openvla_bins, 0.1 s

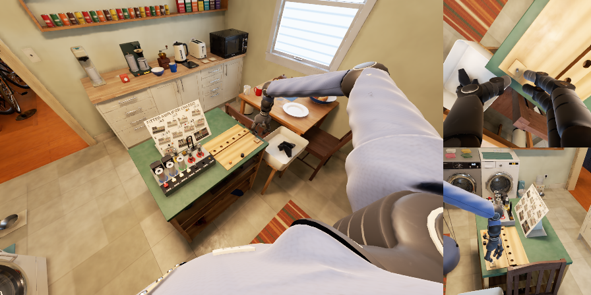R 288 -111 1137, -1 66 75, -98 -16 13, 23, tips 0 -24 177, 15 22 178, -15 22 178. Base. Head -17 49. Camera 1718, 1 -65 -76

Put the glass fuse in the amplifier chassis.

128 129 129 128 128 128 37 128 129 128 128 128 128 128 128 128 128 128 128 128 128
